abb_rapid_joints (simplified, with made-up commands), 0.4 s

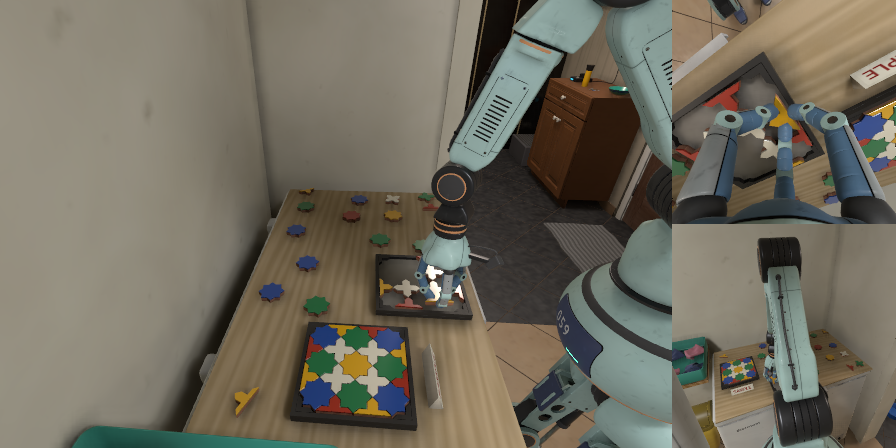R joints 10 26 131 17 21 -56, 356 -38 61, 0 9 -100, 87 49 5, 14, tips 0 -16 146, 12 6 147, -13 9 147. Torso joints 320. Base. Camera 513 549 591, 8 -85 -52, -100 -8 -1
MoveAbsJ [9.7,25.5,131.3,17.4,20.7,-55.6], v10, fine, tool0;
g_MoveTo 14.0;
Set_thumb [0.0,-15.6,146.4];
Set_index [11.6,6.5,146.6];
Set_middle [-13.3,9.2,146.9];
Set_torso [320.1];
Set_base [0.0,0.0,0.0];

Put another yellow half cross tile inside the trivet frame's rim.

MoveAbsJ [8.9,26.4,131.7,15.9,18.9,-52.2], v20, fine, tool0;
g_MoveTo 0.0;
Set_thumb [0.0,-10.1,143.9];
Set_index [6.3,3.5,144.4];
Set_middle [-5.7,3.7,142.7];
Set_base [-0.1,0.0,0.0];
